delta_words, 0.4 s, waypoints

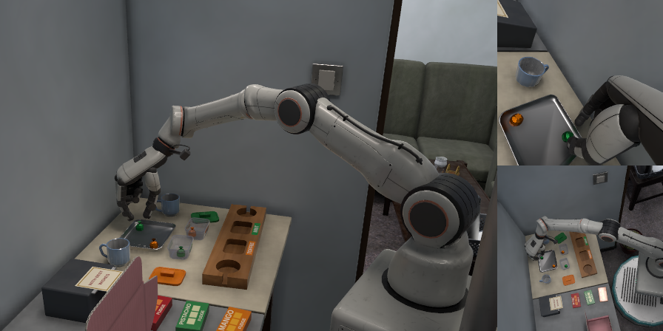R -290 652 1253, 0 100 0, -95 0 -32, 11, tips 21 44 177, 23 89 178, 8 62 105, -14 57 94, -30 55 84. Base. Camera 708, 1 37 93, 100 -4 0

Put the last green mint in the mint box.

R right 2 down 16 away 1 tipaway 0 close 4t500505500i500497500m499500500r500500500l500500499 B500500500
